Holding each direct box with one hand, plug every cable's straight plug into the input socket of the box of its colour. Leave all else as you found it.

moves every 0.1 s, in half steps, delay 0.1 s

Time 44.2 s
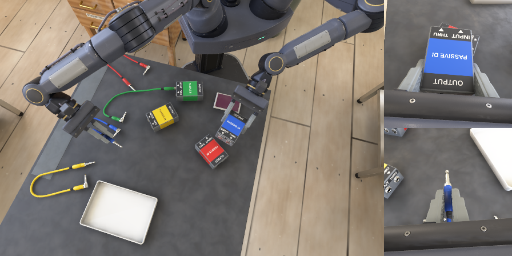C569 R437673307568562460450499414011e465609360 L535673317449552432418494557065e634619387

R555484524500470500500e513472504 L450496507495540507500
R558486526500470500500e515472503 L452496507495540505500
R556486526502470500500e513474506 L452492507494540503500
R555486524500470500500e513474506 L454492506496540499500
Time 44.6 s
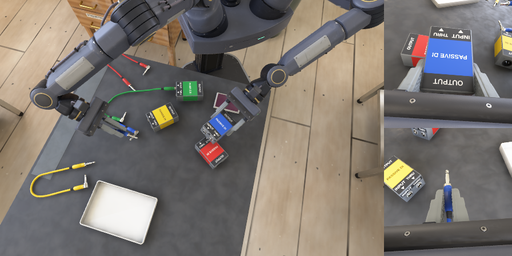C569 R449670311575562475469499405011e468603360 L524673317429547448438493578065e627612386

R555486524500470500500e513474506 L456492506497540494500
R557484524500470500500e517474505 L457494508499540492500
R556486526500470500500 L459498510498538488500
R551486523500472500500 L461500507497536486500
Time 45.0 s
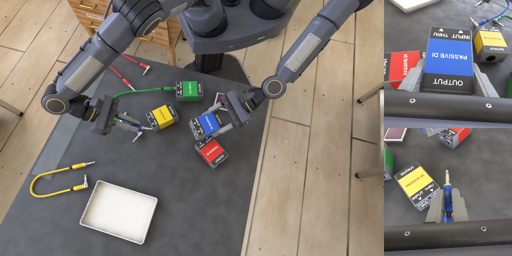C569 R460668316578562491489500401011e472596362 L515672318418548469462496593065e606600386

R549488521500476500500e515482503 L459498508497534484500
R542492517500482500500e509482506 L467500506499528484500
R539498513500490500500 L475498507500522488500
R534502510 L487496505499512494500
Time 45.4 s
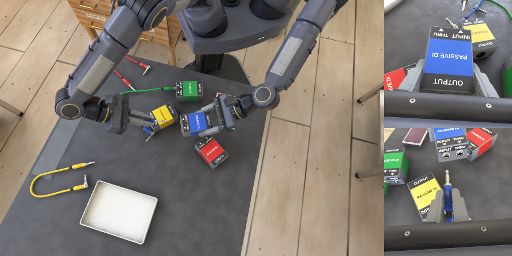C569 R470666320579562504506499400011e475592363 L507673319419557488485499599065e590602386

R532504506500498500500 L494498503500506498500
R519502505 L502496502
R511500502
hold
